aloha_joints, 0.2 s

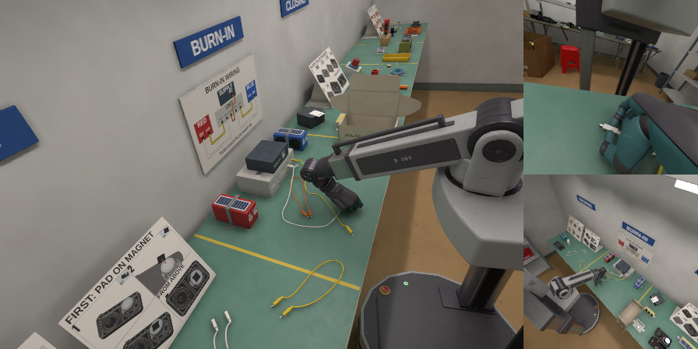R joints 17 64 48 -9 -106 -155, 359 -159 -5, -22 -34 -91, -84 55 0, 0, tips 19 38 103, 20 55 103, 7 33 77, -8 29 70, -16 30 60. Torso joints 702. Base. Camera 375 702 785, 29 -76 -58, -96 -25 -15
[0.299, 1.121, 0.048, -0.153, -1.856, -2.705, 0.00, 0.019, 0.038, 0.103, 0.020, 0.055, 0.103, 0.007, 0.033, 0.077, -0.008, 0.029, 0.070, -0.016, 0.030, 0.060, 0.702, 0.000, 0.000, 0.000]

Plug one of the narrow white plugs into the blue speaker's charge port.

[0.298, 1.135, 0.044, -0.150, -1.851, -2.703, 0.00, 0.020, 0.054, 0.093, 0.023, 0.041, 0.092, 0.007, 0.032, 0.073, -0.008, 0.028, 0.066, -0.016, 0.030, 0.059, 0.702, 0.000, 0.000, 0.000]
